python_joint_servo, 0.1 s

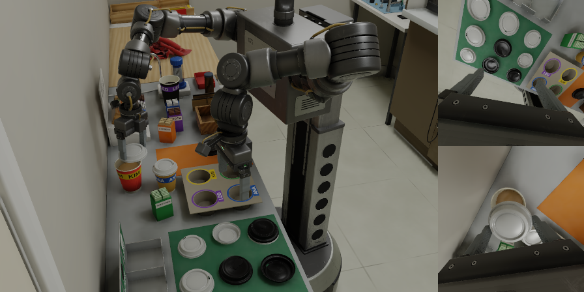R joints 104 -1 -108 73 -70 14 40, 594 0 166, 11 8 -99, -80 -58 -13, 86. L joints -30 131 33 117 -68 29 145, 434 416 282, 0 0 -100, 0 -100 0, 110. Torso joints 719. Base. Camera 782 1157 955, -32 -76 -57, -91 41 -3
right.servo_j([1.817, -0.023, -1.887, 1.274, -1.226, 0.245, 0.698])
right.gripper.move(0.086)
left.servo_j([-0.525, 2.294, 0.575, 2.047, -1.195, 0.497, 2.534])
left.gripper.move(0.110)
torso.move(0.719)
base.move(0.000, 0.000, 0.000)

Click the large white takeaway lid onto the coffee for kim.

right.servo_j([1.830, -0.052, -1.916, 1.229, -1.220, 0.269, 0.816])
right.gripper.move(0.083)
left.servo_j([-0.524, 2.295, 0.575, 2.046, -1.195, 0.499, 2.535])
